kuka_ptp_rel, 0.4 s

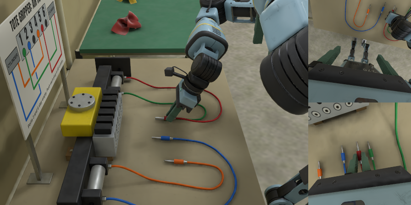R joints 110 35 -104 117 -134 77 -87, 509 -127 47, 50 -1 -87, -3 -100 0, 12. L joints 142 23 -70 116 126 -105 101, 309 66 378, 0 0 -100, 0 -100 0, 110. Torso joints 412. Camera 537 752 713, 2 -82 -57, -100 -2 -2

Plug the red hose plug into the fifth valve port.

R: PTP_REL {A1 1.21, A2 -3.23, A3 2.20, A4 -16.10, A5 6.20, A6 -7.26, A7 -12.93}
R: GRIP(0.0)
L: PTP_REL {A1 0.07, A2 0.00, A3 0.05, A4 0.09, A5 0.07, A6 0.03, A7 0.11}
